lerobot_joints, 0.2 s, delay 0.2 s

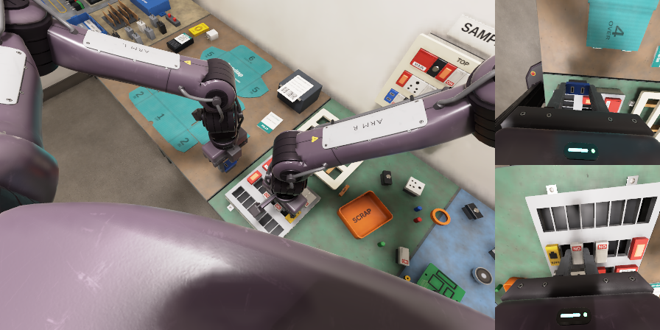R joints 93 0 -130 103 -54 -10 -140, 350 -9 56, 8 -5 -100, 50 87 0, 21. L joints 90 42 -115 111 -66 -9 37, 404 168 110, 0 0 -100, 87 -50 1, 44. Torso joints 841. Base. Camera 117 20 712, 44 14 -89, 30 -95 0
{"right_j1.pos": 92.7, "right_j2.pos": 0.3, "right_j3.pos": -130.0, "right_j4.pos": 102.8, "right_j5.pos": -53.6, "right_j6.pos": -9.7, "right_j7.pos": -140.1, "right_grip.pos": 19, "left_j1.pos": 89.9, "left_j2.pos": 41.9, "left_j3.pos": -115.5, "left_j4.pos": 110.7, "left_j5.pos": -65.6, "left_j6.pos": -9.3, "left_j7.pos": 37.1, "left_grip.pos": 40, "t1.pos": 841.1, "forward.pos": 0.0, "left.pos": 0.0, "turn_left.pos": 0.0}

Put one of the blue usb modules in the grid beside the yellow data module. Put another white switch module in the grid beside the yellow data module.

{"right_j1.pos": 92.9, "right_j2.pos": 0.7, "right_j3.pos": -129.9, "right_j4.pos": 103.1, "right_j5.pos": -53.3, "right_j6.pos": -9.6, "right_j7.pos": -140.3, "right_grip.pos": 30, "left_j1.pos": 89.8, "left_j2.pos": 41.9, "left_j3.pos": -115.5, "left_j4.pos": 110.7, "left_j5.pos": -65.6, "left_j6.pos": -9.3, "left_j7.pos": 37.1, "left_grip.pos": 31, "t1.pos": 841.6, "forward.pos": 0.0, "left.pos": -0.1, "turn_left.pos": 0.0}
